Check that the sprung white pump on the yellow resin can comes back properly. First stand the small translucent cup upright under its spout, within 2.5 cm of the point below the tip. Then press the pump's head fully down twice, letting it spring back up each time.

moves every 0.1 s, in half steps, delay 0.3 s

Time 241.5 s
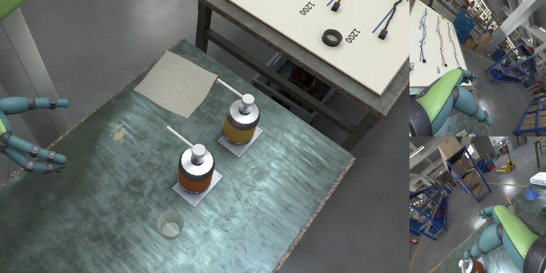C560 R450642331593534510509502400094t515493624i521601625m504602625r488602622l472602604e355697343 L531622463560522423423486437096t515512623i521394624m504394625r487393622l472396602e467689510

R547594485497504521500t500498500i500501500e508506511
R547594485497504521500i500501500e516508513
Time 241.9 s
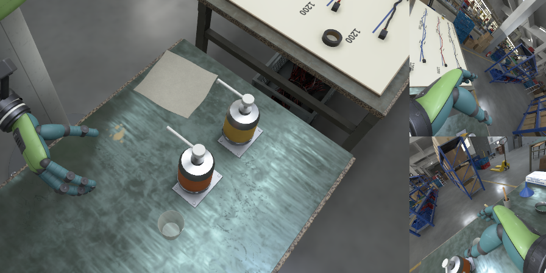C560 R459660328588547507506503400091t515494624i521599625m504601625r488601622l472601604e355699346 L531622463560522423424486437096t515512623i521394624m504394625r487393622l472396602e468689510

R546592487499504522500e531504510
R546594487499504522500e534502512
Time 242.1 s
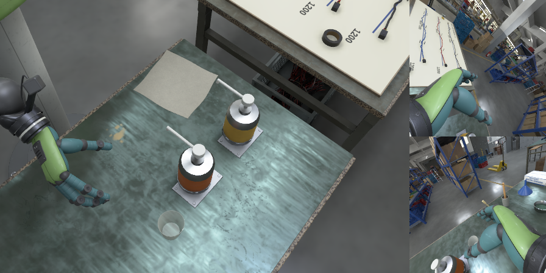C560 R465673326583556505504502400093t515493624i521600625m504601625r488601622l472601604e356700348 L531622463560522423424486437096t515512623i521394624m504394625r487393622l472396602e468689510

R549592486499506522500e542500512
R549592486499506522500e546498512
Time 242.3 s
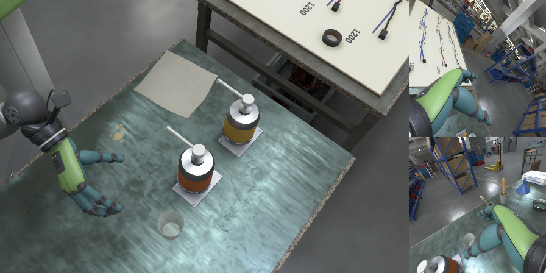C560 R470683324577563503502502400093t515493625i521600625m504601625r488601622l472601604e359700349 L531622463560522423424486437096t515512623i521394624m504394625r487393622l472396602e468689510

R548590488497504521500
R545584489497504521500
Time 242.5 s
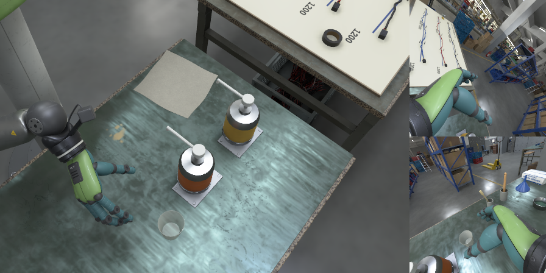C560 R474691323573568502501502400093t515493625i521600625m504601625r488601622l472601604e363700350 L531622463560522423424486437096t515512623i521394624m504394625r487393622l472396602e468689510

R539570492499504518500
R531550494499502513500
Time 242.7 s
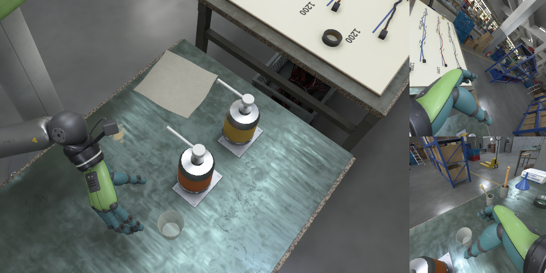C560 R480704321566575500498501400093t515493625i521600625m504601625r488601622l472601604e368700351 L531622463560522423424486437096t515512623i521394624m504394625r487393622l472396602e468689510

R515530497
R505512498499502502500
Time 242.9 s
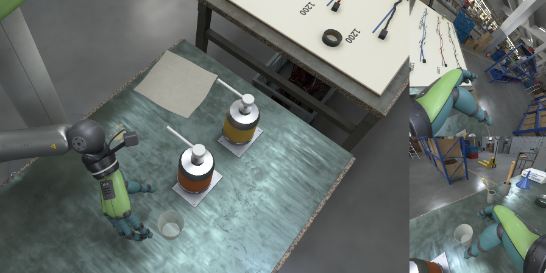C560 R485713320560580498497501400093t515493625i521600625m504601625r488601622l472601604e373700353 L531622463560522423424486437096t515512623i521394624m504394625r487393622l472396602e468689510

R500502500
hold
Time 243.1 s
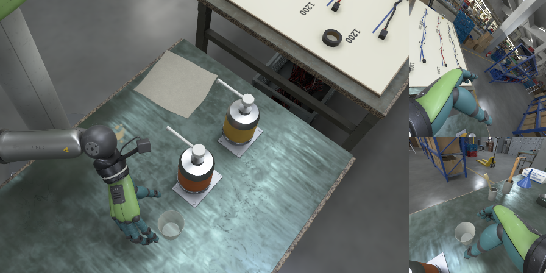C560 R488718319556583498496500400093t515493625i521600625m504601625r488601622l472601604e378699354 L531622463560522423424486437096t515512623i521394624m504394625r487393622l472396602e468689510

Ri500499500
R508510498t500504500i500495500m500495500r500495500l500496502
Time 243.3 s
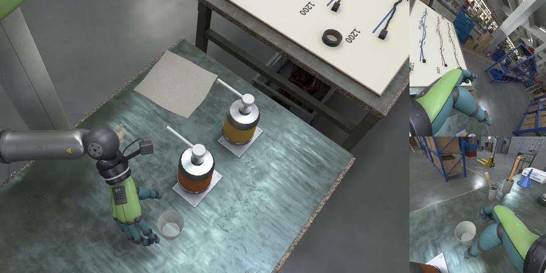C560 R488719319556583497495500400093t515493625i521600625m504601625r488601622l472601604e378699355 L531622463560522423423486437096t515512623i521394624m504394625r487393622l472396602e468689510

R523526497i500495500
R533540498t500504500i500495500m500495500r500495500e525492505
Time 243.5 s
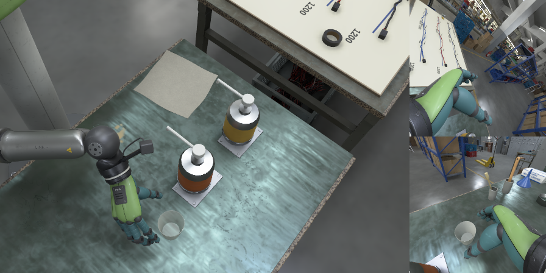C560 R488719319556583497495500400093t515493625i521600625m504601625r488601622l472601604e379699355 L531622463560522423423486437096t515512623i521394624m504394625r487393622l472396602e468689510

R538550498t500503500i500495500m500495500r500495500l501496502
R531546497t500504500i500495500m500495500r500495500
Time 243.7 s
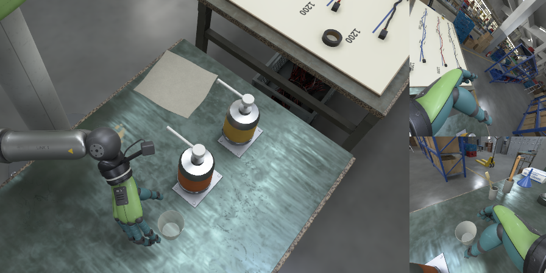C560 R490720319556583497495500400087t515495625i521597625m504598625r488598622l472599605e379699355 L531622463560522423423486437096t515512623i521394624m504394625r487393622l472396602e468689510

R525536500i500495500m500495500r500495500l500497501
R514522499t500503500i500495500m500495500r500495500l500496501
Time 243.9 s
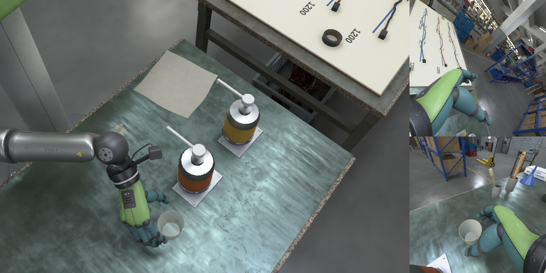C560 R494725319556583497495500400082t515497625i521594625m504595625r488595622l472597606e382698356 L531622463560522423424486437096t515512623i521394624m504394625r487393622l472396602e468689510

Rt500503500i500495500m500495500r500495500l500497501
R500500500t500503500i500495500m500495500r500495500l500493501
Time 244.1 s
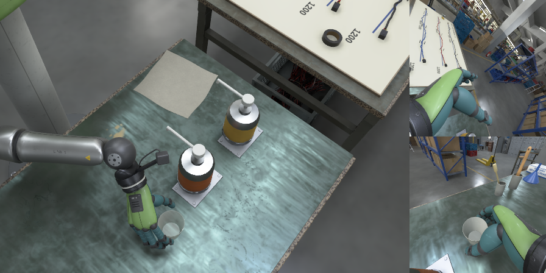C560 R496729319556583497495500400078t515499625i521591625m504593625r488593622l472595607e385698357 L531622463560522423424486437096t515512623i521394624m504394625r487393622l472396602e468689510

Rt500503500i500495500m500495500r500495500l500491501
Rt500503500i500495500m500495500r500495500
